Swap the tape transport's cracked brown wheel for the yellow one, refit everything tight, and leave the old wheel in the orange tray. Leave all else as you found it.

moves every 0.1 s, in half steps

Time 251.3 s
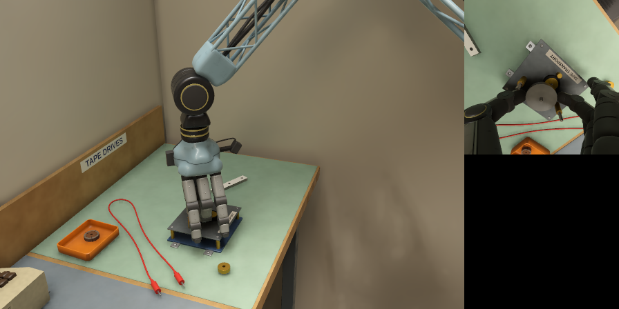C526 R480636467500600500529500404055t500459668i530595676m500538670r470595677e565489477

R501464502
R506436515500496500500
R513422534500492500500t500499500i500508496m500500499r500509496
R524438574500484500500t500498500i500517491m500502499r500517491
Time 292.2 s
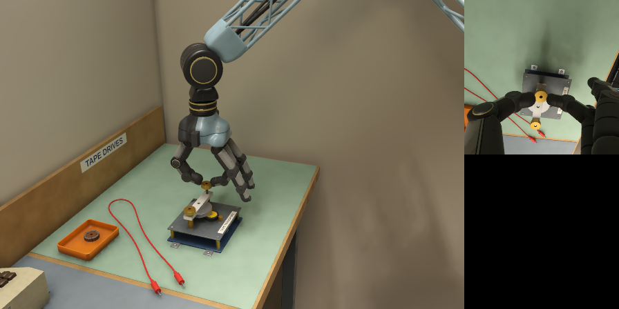C526 R484626477500600500596500473018t500477658i530595676m500519661r470600674e577489488

hold
hold
hold
R501500502
R499500503502500499500
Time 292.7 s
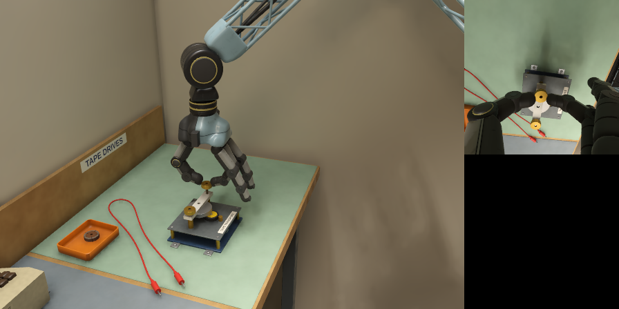C526 R484626478500600500596500472018t500477658i530595676m500519661r470600674e577489488

R499502503
R500506500
R500510500
R500512500
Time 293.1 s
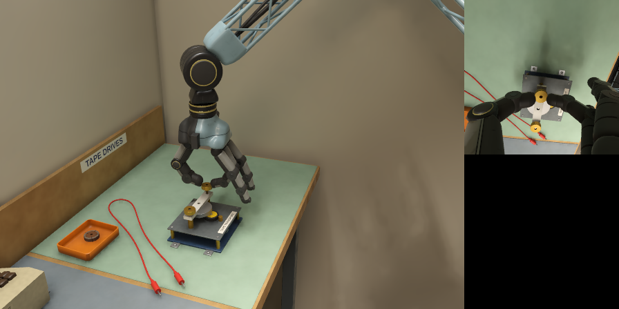C526 R484627478500600500596500472018t500477658i530595676m500519660r470600674e576490488

R499512498
R499512498
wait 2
Rt500505498m500491496r500499500
Rt500501499m500497499
R498502501500498500500t500499500m500501500r500501500
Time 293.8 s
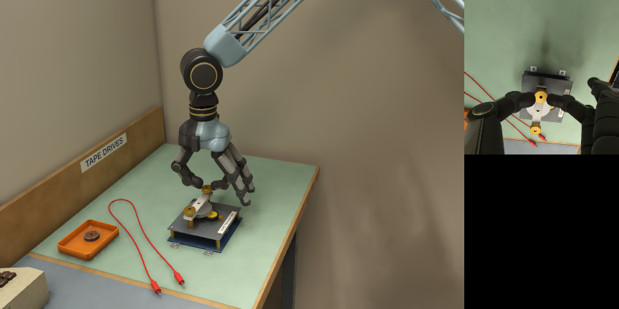C526 R484628478500600500596500472018t500477658i530595676m500519660r470599675e576490488

Rr500501500
Rt500498500
R499502496t500498500m500502500
R493504477t500496500m500504500
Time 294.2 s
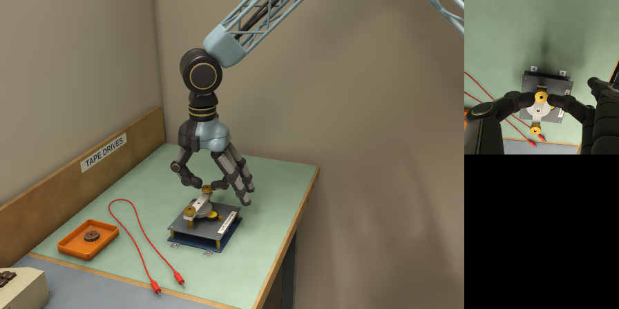C526 R484629478500600500596500473021t500476658i530595676m500520660r470600675e575491488

R493506458t500494500i500511494m500509500r500509494
R513506456t500496500i500517491m500507500r500516489
R539506474i500517490m500504500r500518488
R529504508i500516489r500515489
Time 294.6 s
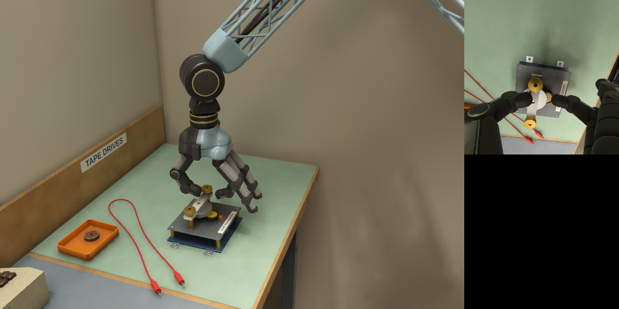C526 R486630470500600501596500473032t500472658i530609668m500527660r470613666e575488485

R502502533i500514490m500499500r500510492
R493502548499502498500r500506495
R509502557i500506495r500504496
R532502552i500502498
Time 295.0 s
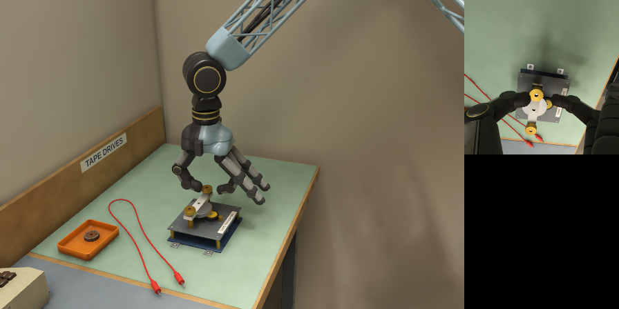C526 R486630477500600500596500473035t500468658i530623659m500527660r470624658e576490488

R538502539i500502498r500501499
R509502524t500505499i500505496
R467502519t500504499
R435502516t500501500i500503497
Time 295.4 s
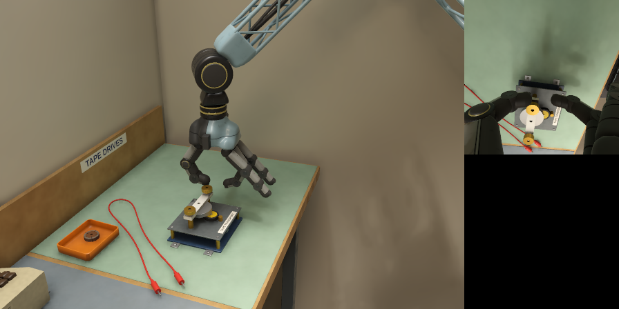C526 R488630483500600500596500473032t500471658i530624657m500526660r470625657e578491491

R437502513
R467500491
R497500469
R507498457
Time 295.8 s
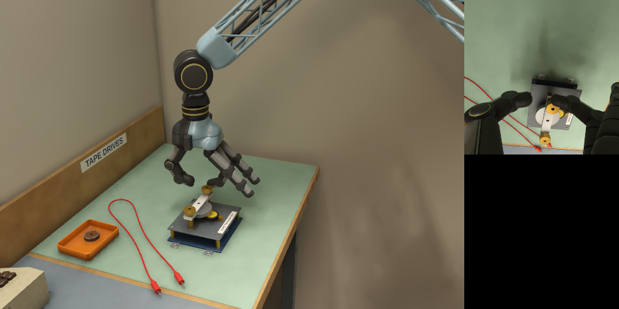C526 R480630483501600500596499473032t500471658i530625656m500526660r470625657e573494490

R496498450
R472500455
R466502462m500493498
R496500472m500491497e493500494
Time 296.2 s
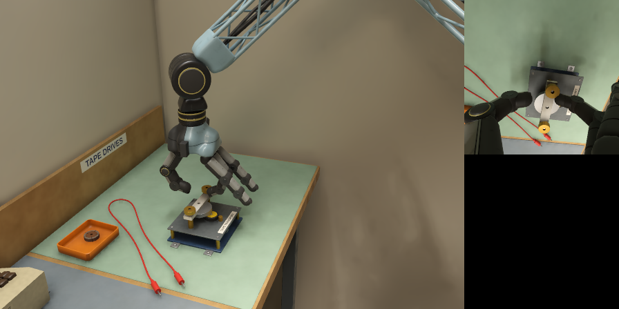C526 R477630474500600500596500473037t500471658i530625656m500532662r470625657e570494487

R537500479m500491497
R563498480m500498500
R560498484m500501501
R530500506
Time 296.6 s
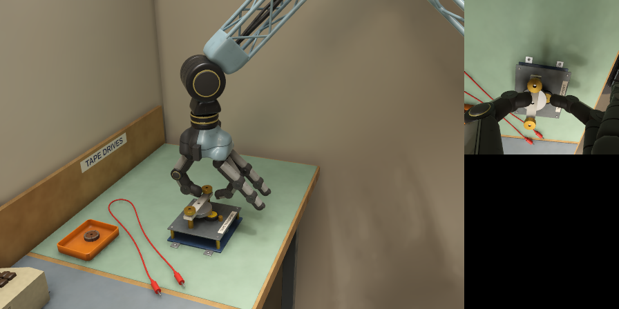C526 R486630470500600501596500472030t500471658i530625656m500525660r470625657e575489486

R500498534
R493500548m500501500
R506504555t500500499
R532504552t500502499
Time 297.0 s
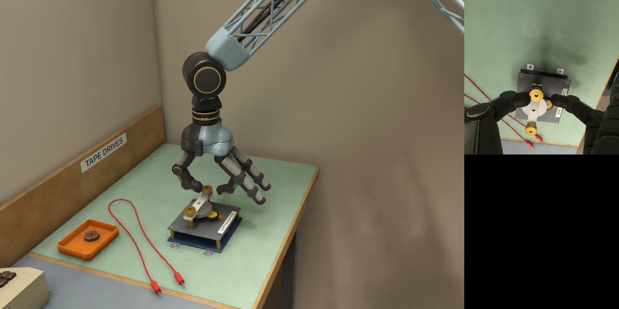C526 R486630477500600500596500473035t500468659i530625656m500526660r470625657e576490488

R538502539
R507502525t500505499
R464500518
R435502516t500501500
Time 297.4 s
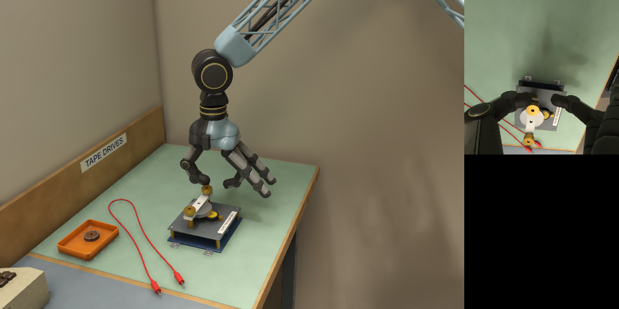C526 R487630483500600500596500473032t500472658i530625656m500526660r470625657e579491491

R439502513
R469500491
R497500469
R507498457
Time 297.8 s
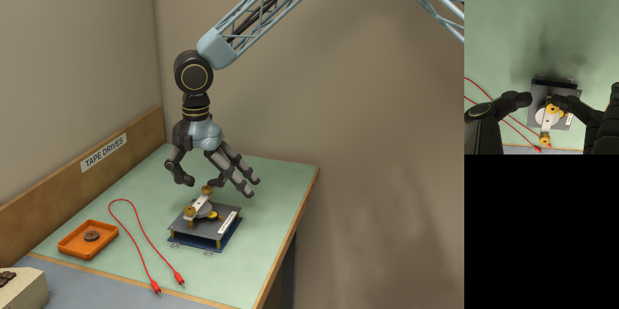C526 R480631483501600500596499473032t500472658i530625656m500527660r470625657e574495491

R494498451
R472500455
R467500463m500493498
R496500474m500491497
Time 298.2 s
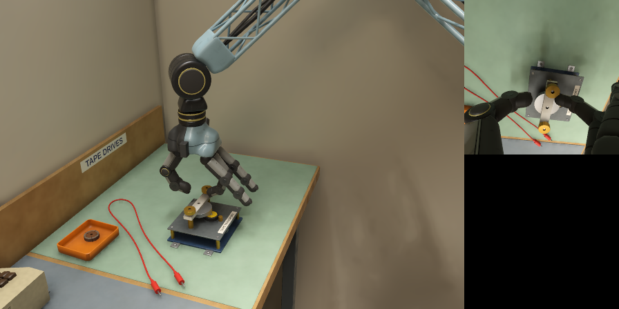C526 R477630474500600500596500473037t500472658i530625656m500532662r470625657e570494487

R537500479m500491497
R563498480m500498499
R560498484m500501500
R530500506m500502501
